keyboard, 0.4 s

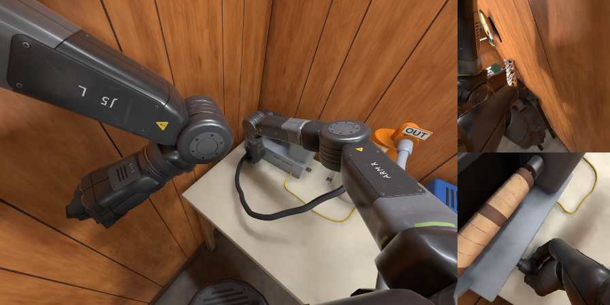R 101 602 575, -36 80 49, 65 59 -49, 19, tips 16 28 124, 22 62 127, 5 62 126, -13 58 122, -28 54 109. L -203 289 157, -40 91 9, 79 30 54, 50, tips 15 -14 124, 24 -79 125, 6 -80 125, -10 -40 66, -22 -39 60. Base. Head -9 46. Camera 1464, 0 72 69, 100 0 0

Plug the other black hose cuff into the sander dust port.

R> d7 r2 w11 x15
